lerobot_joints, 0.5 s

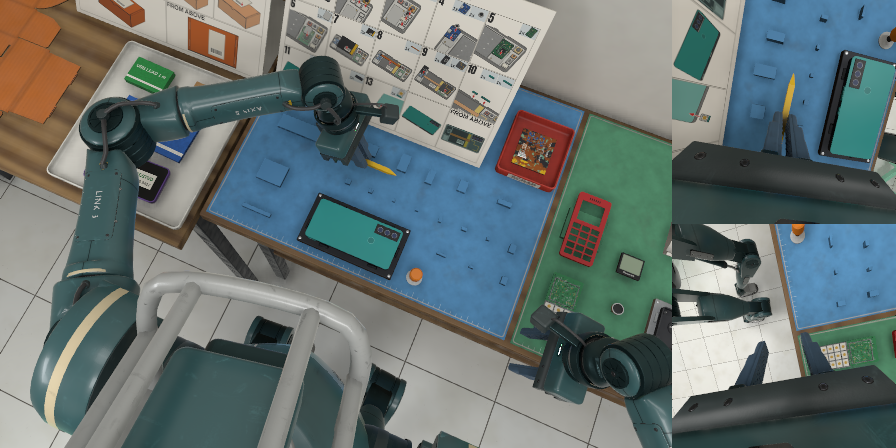R joints 79 94 -75 134 109 -80 -51, 289 -292 97, 0 34 -94, 100 -1 0, 46. L joints 81 31 -82 88 -86 77 -36, 504 61 50, -1 -35 -94, -100 3 0, 7. Torso joints 318. Base. Camera 128 -62 949, 26 12 -96, 40 -92 -1
{"right_j1.pos": 79.1, "right_j2.pos": 94.4, "right_j3.pos": -74.5, "right_j4.pos": 134.3, "right_j5.pos": 108.9, "right_j6.pos": -79.9, "right_j7.pos": -50.6, "right_grip.pos": 42, "left_j1.pos": 81.3, "left_j2.pos": 30.9, "left_j3.pos": -82.1, "left_j4.pos": 87.9, "left_j5.pos": -85.6, "left_j6.pos": 76.7, "left_j7.pos": -36.2, "left_grip.pos": 6, "t1.pos": 318.2, "forward.pos": 0.0, "left.pos": 0.0, "turn_left.pos": 0.0}

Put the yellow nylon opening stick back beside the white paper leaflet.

{"right_j1.pos": 79.1, "right_j2.pos": 94.4, "right_j3.pos": -74.5, "right_j4.pos": 134.3, "right_j5.pos": 108.9, "right_j6.pos": -80.0, "right_j7.pos": -50.5, "right_grip.pos": 42, "left_j1.pos": 80.9, "left_j2.pos": 37.3, "left_j3.pos": -79.7, "left_j4.pos": 75.2, "left_j5.pos": -82.3, "left_j6.pos": 80.2, "left_j7.pos": -50.8, "left_grip.pos": 0, "t1.pos": 318.2, "forward.pos": 0.0, "left.pos": 0.0, "turn_left.pos": 0.0}
